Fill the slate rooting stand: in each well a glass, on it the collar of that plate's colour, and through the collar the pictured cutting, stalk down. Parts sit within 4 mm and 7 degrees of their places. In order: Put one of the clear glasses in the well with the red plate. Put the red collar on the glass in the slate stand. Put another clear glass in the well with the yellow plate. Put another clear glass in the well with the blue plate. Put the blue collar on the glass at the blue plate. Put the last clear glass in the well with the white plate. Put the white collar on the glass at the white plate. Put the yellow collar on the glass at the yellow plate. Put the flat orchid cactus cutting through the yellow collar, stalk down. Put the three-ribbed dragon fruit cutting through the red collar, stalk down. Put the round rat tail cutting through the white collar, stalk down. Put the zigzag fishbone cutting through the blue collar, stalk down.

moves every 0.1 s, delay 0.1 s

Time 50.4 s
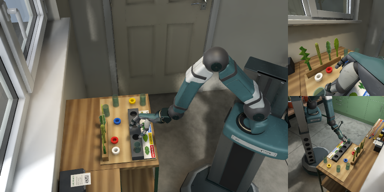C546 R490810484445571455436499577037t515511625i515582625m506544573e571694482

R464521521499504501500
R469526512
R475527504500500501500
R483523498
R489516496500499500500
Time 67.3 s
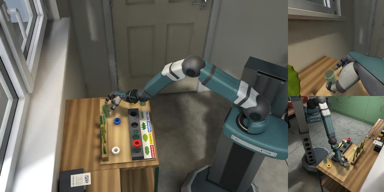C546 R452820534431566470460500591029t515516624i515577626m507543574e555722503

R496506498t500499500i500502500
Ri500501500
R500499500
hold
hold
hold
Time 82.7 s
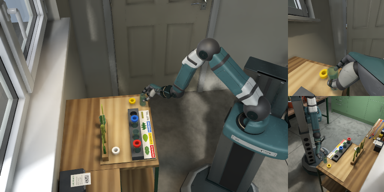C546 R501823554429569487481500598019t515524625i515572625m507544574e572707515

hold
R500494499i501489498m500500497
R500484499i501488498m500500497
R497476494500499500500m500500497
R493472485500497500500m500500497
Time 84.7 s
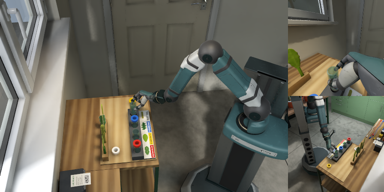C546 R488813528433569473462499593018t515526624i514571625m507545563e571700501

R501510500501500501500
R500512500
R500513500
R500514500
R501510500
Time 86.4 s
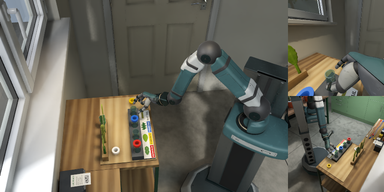C546 R493814528432569475463496593036t515512625i514584626m507544569e571700502

R492480460499491495500i500499500
R482489453499489493500
R474498453500488492500i501499500
R468507454500488492500
R467514455500488493500
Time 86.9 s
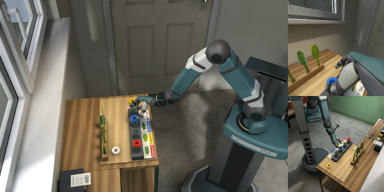C546 R488807508444575465448501585037t515511625i515583626m507544574e575692491

R470518455500489494500
R473520454500489495500
R477521455501490496500
R481522459501491497500
R486520471500494498500
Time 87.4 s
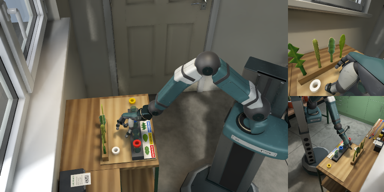C546 R473817484461581455432508573037t515511625i515582626m507544574e564701482

R492517483500497499500
R496510492
hold
hold
R501500500
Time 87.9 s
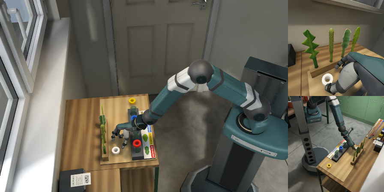C546 R469824475466582453428509569037t515511625i515582626m507544574e559707479

hold
hold
R498506497500500500500t500502500i500498500
R496513494500499500500t500506500i500494500m500500499
R494518493t500502500i500498500m500500501
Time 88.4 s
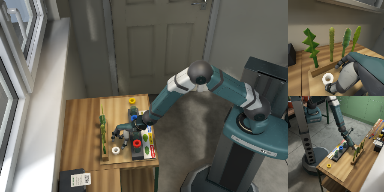C546 R469826474466581453428509568035t515512625i515581626m507544574e558708479

R494518493500499501500t500506499i500494499m500500499
R496516493500499501500t500499500i500501500m499500501
R497512495500499500500t500499500
R498507497m500500501
hold
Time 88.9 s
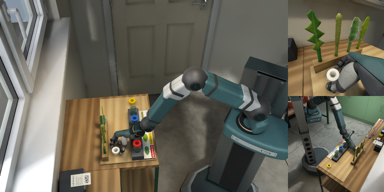C546 R466834471467581452426509567031t515515624i515579626m506544574e554715477

hold
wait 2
Rt500506500i500490500
hold
Ri500494500
Rt500505500i500496500
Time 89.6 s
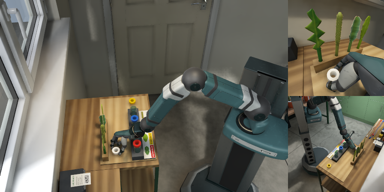C546 R466834471467581452426509567025t515518625i515572626m506544574e553716477

Rt500502499i500497499
Rt500505499i500492498m500500498
Rt500509498i501488497m500500497
Rt501512498i502488497m500500497
R500494500m500500497
R500483501t501512498i501489498m500500497
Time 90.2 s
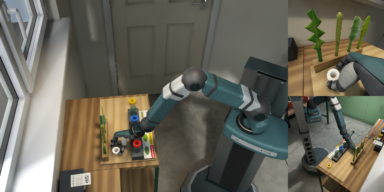C546 R466834471467581452426509567021t515520624i516569625m507544571e553716477

R503473507500501500500m500500497
R506467516500503500500m500500497
R510468527500505500500
R513475538500507500500i502488497m500500497
R515480544500508500500
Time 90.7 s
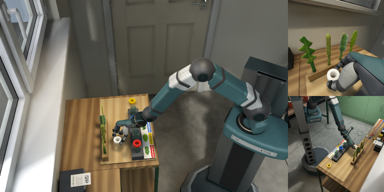C546 R469819480464581454430509571021t515520624i515569625m507544567e560705480

R516482546500509500500m500500497
R516483547500509500500
R516485548500509500500
R518488548501509499500m500501498
R520491548500509499500
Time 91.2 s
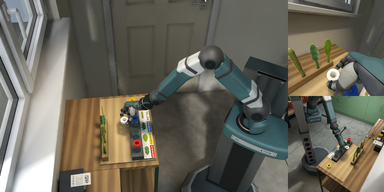C546 R477811502457581460441509581021t515520624i516569625m507544564e569697489

R521494547500509500500
R520496544500509500500
R517501536500507500500
R511508523500505500500
R506509512
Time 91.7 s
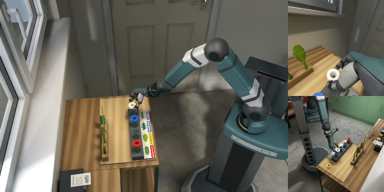C546 R487808526451581468456509589022t515520624i516569625m507545562e575694497

R502505505
R501501502
hold
R500500501500500500500
hold
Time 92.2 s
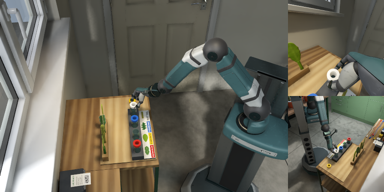C546 R488810528451581469457509590022t515520624i516569625m507545562e575695499

R500501500
R500506500
R499511501
R499512502
R499509501
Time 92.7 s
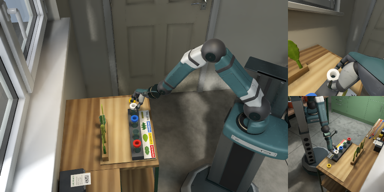C546 R488814528451581469457509590022t515520624i516569625m507545562e573697500

R501506500
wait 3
Rt501509498i501492498
R500501500t500503500i500497500
Rt500499500i500501500
R500498500t500497500i500503500
R504489503500501500500t500495500i500505500
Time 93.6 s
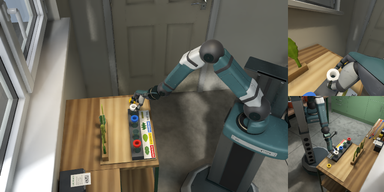C546 R488816529451581469457509590023t515519624i516570626m507545562e572698500

R509479507500502500500t500490500i500513500m500499505
R514476514500504500500t500494500i500511500m500499506
R515479522500506502500i500507500m500500506
R516489534500509504500m500500506
R516501543501511506500m500500506
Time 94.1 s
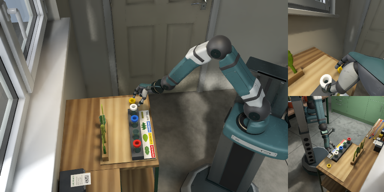C546 R493806535448581472462508592037t515511624i516582625m507544568e579692500

R513517546501512509500
R509529543502511511500
R501535532502508510500
R493535521502505508500
R490529510
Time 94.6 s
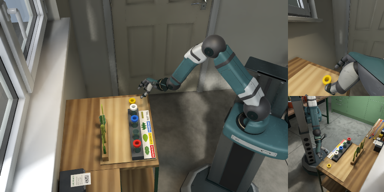C546 R497816556432572485480502598037t515511624i516582626m507544574e575702512

R489522503501500502500
R493511500
R498503500500500500500
hold
hold
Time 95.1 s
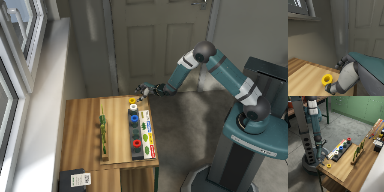C546 R492825558429569486481500598037t515511624i516582626m507544574e569712516

R496506499500499500500t500501500
R491512498t500505500i500496500
R488516498500498500500t500503500i500497500
R487517497t500504500i500496500
R489514497500498500500t500499500i500499500
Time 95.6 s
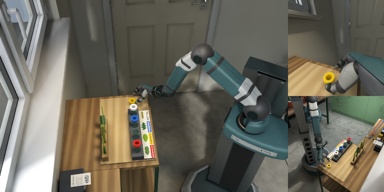C546 R489829558429569485479500598033t515514624i516580626m507544574e566716517

R492510498t499500500
R496506499i500501500
hold
hold
hold
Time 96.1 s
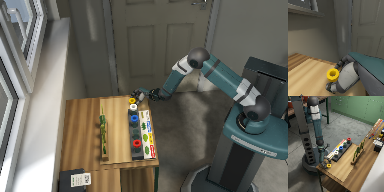C546 R486834557429569484478500597032t515514624i516579626m507544574e563721517

Rt501511500i500490500
Rt501504500i500496500
Rt500504500i499496500
Rt500504500i500495500
Rt500504500
Rt500501500i500498500
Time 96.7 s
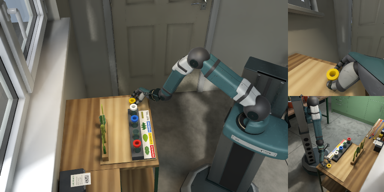C546 R486834557429569484478500597023t515520625i515572626m507544574e563721517

Rt500503499i500495499
Rt500508498i501491498m500500497
Rt501512498i502488497
Rm500500497
R500494500t501513498i501488497m500500497
R500483500m500500497
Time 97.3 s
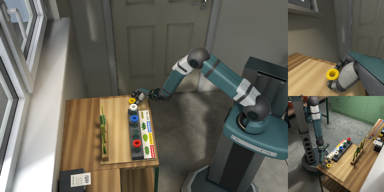C546 R486834557430569484478500597021t515521624i516570625m507544571e563721517

R502471496m500500497
R505463489500499500500m500500497
R507460480500498500500
R510463470500496500500m500500497
R511469461500495500500
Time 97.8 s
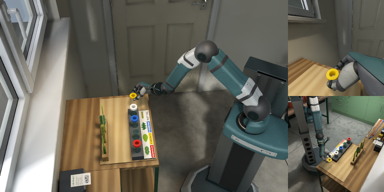C546 R488817551430569482475500597021t515521624i515570625m507544566e569708512

R509475456500493500500
R505482452500492500500m500501498
R501489449500491500500
R498494447500490500500
R498498446499490500500
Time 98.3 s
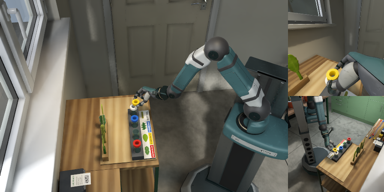C546 R492807529432569475464499593022t515521624i515570625m507545563e576694500

R499501446499490500500
R499501446500490500500
R499502448500490500500
R500504450500490500500
R500507459500492500500
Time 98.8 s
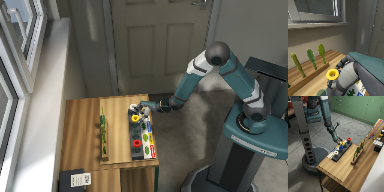C546 R492806501438569462448500585022t515521624i515570625m507545563e575692489

R500511473499495500500
R499511486499497500500
hold
R500501498
hold
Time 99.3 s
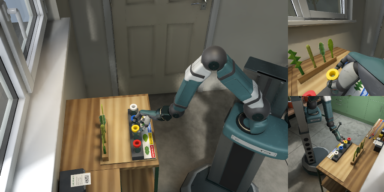C546 R492811489442569457441500580022t515521624i515570625m507545563e571694485

hold
R500505500499500499500
R501511501498501499500
R501512501
R501510500
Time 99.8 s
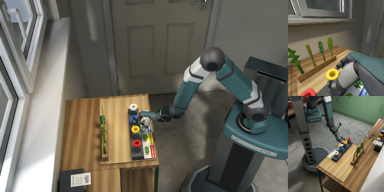C546 R492814489442569456441502581022t515521624i515570625m507545563e570696485

R500505500
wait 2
R500501500t500510498i501491498
Rt500503500i500497500
Rt500499500i500501500
R501499501t500497500i500503500
R506492504500501500500t500495500i500505500
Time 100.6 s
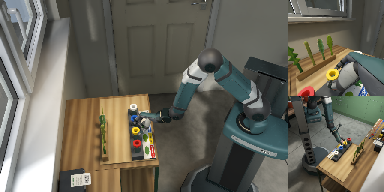C546 R492816489442568456441502581023t515520625i515571625m507545563e568698485

R510483508500502500500t500492500i500509500m500499505
R507477512501502499500t500495500i500507500m500498507
R499475515502502498500m500499509
R482476517503500497500
R468478519504499495500m499501504
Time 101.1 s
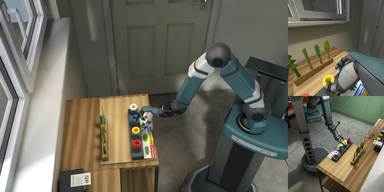C546 R495808493441569458443501582033t515513625i515580625m507543568e576691486

R460478520505498494500
R458477522505497495500m500500502
R459477522505497495500
R459478522505497494500
R458478522505497494500
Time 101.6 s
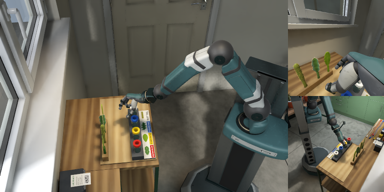C546 R475795504450578463441500580034t515513624i515580625m506544574e577690488

R460479521504497495500
R465484518504497496500
R471491514503497497500
R480501507502498498500
R488509501
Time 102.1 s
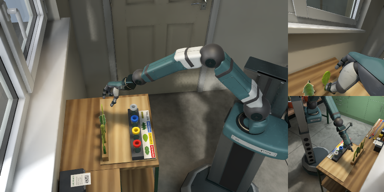C546 R455786514460585467436500577034t515513624i515580625m507544574e569697491

R495508499
hold
hold
R500499500
hold
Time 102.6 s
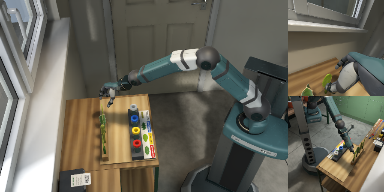C546 R452789514461586467435500576034t515513624i515580625m507544574e566701492

R499504499t500512500i500488500
R497510497500499500500
R494516495t500512500i500489500
R493519495500499500500t500503499i501496499m500500499
R494518495500499500500t500502500i500498500m499500500
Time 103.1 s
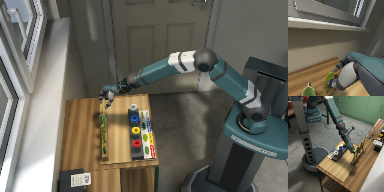C546 R450794513462586466434500575017t515525625i515569625m507543574e564703492

R496515496t500501499i500496499
R498510497t501506499i501492499m500500498
R499504499t500501500i500499500m501500500
Rt500505499i500497499m500500499
R500500500t499498501i499504501m500500501
